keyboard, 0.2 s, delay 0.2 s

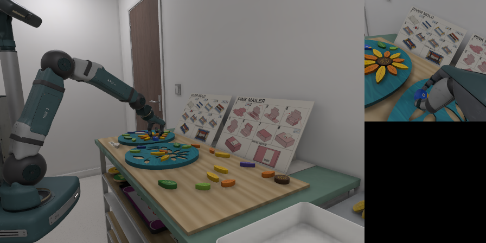R -143 282 1177, -16 95 27, 88 2 47, 14, tips 16 25 125, 15 65 126, 7 44 67. Base. Camera 362, 0 17 98, 100 3 0

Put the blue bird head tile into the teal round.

> d7 f9 s6 e1 x14
